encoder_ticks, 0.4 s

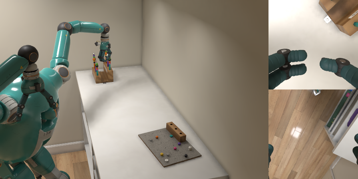R joints 170 100 -91 121 140 -115 4, 278 -284 1166, -1 0 -100, 47 88 0, 126, tips 0 -75 146, 12 74 147, -12 74 147. L joints 66 144 -85 76 -42 78 23, 161 734 1008, 0 0 -100, 23 97 0, 18, tips 0 18 129, 12 -17 130, -12 -17 130. Torso joints 394. Base. Camera 961 -1198 1772, -26 86 -43, 96 29 0
3982,3183,1007,3428,3638,735,2091,126,0,-75,146,12,74,147,-12,74,147,2803,3682,1079,2911,1569,2934,2306,18,0,18,129,12,-17,130,-12,-17,130,394,0,0,2048

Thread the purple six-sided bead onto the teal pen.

3982,3184,1007,3428,3639,735,2091,126,0,-75,146,12,74,147,-12,74,147,2748,3685,1213,3073,1544,2879,2439,18,0,18,129,12,-17,130,-12,-17,130,394,0,0,2048
